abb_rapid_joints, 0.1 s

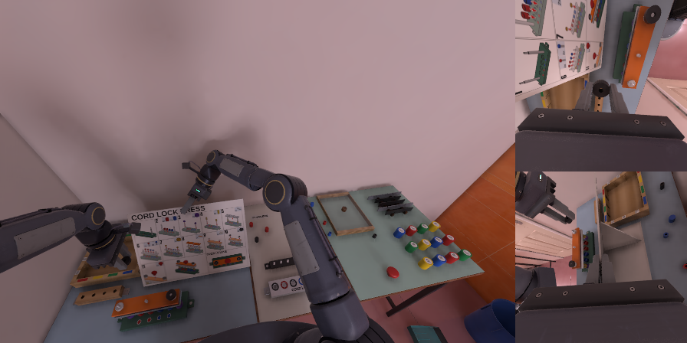R joints -17 73 18 40 14 79 -54, 542 176 255, -37 66 -66, 87 0 -49, 3. L joints 32 17 17 108 -31 54 -87, 400 353 218, 0 0 -100, -100 -1 0, 28. Torso joints 570. Base. Camera 58 -13 812, 76 -14 -64, -18 -98 0
T_ROB_R: MoveAbsJ [-17.2,73.4,18.0,39.9,13.6,79.2,-54.4], vmax, fine, tool0;
T_ROB_R: g_MoveTo 2.7;
T_ROB_L: MoveAbsJ [31.9,16.9,17.3,108.0,-30.5,54.1,-87.5], vmax, fine, tool0;
T_ROB_L: g_MoveTo 28.2;
Set_torso [569.7];
Set_base [0.0,0.0,0.0];

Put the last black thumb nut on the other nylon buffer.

T_ROB_R: MoveAbsJ [-17.1,73.4,18.0,40.0,13.6,79.2,-54.5], vmax, fine, tool0;
T_ROB_R: g_MoveTo 35.7;
T_ROB_L: g_MoveTo 0.0;
Set_base [0.0,0.1,0.0];
